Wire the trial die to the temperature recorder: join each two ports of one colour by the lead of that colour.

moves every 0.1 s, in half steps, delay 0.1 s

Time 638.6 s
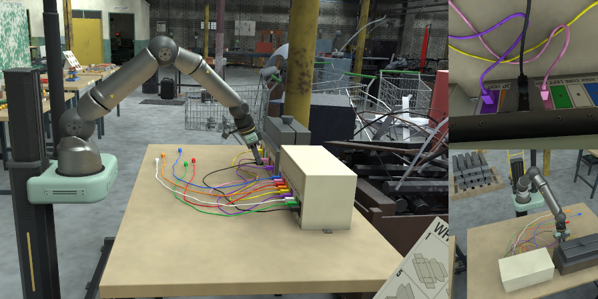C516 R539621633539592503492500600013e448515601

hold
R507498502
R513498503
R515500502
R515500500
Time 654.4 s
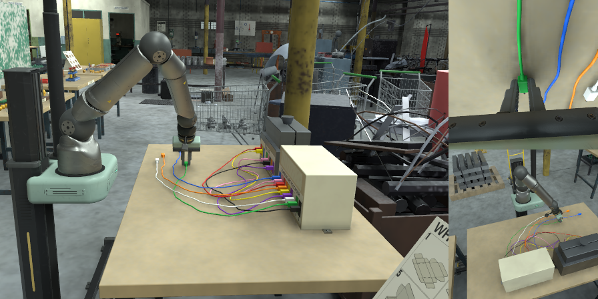C516 R464632659496592539400500490013e445512579

R506470498500502500500
R512448499500512500500e472478481
R522432498500524500500
R542438493500538500500
R562454492500548500500
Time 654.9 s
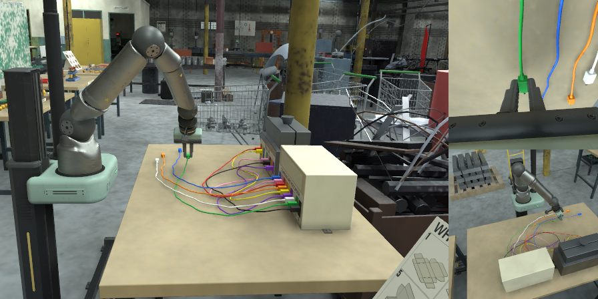C516 R468620659502592539400500504013e436504576

R576468490500550500500
R582478490500552500500
R584484490500552500500
R584488488499552498500
R581494487499552498500
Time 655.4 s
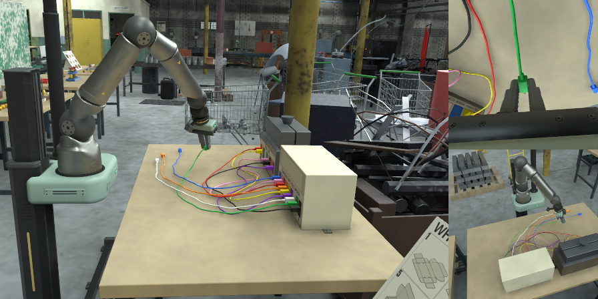C516 R490612656520592534414500551013e432500586

R584496488500552500500
R584498488500552500500
R584498488499552498500
R582500490499552498500
R582504490500552500500
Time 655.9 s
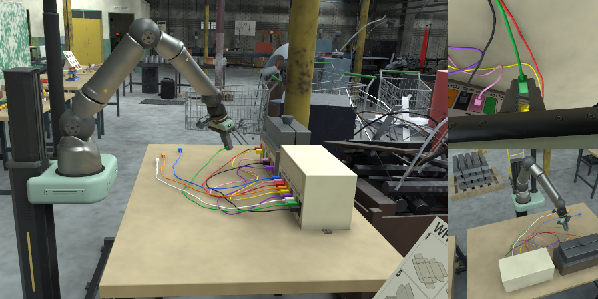C516 R513612652534592520449500586013e436503601

R582506488500552500500
R578512490499548498500
R567526495499536498500
R551536499498522501500
R533534499500510500500
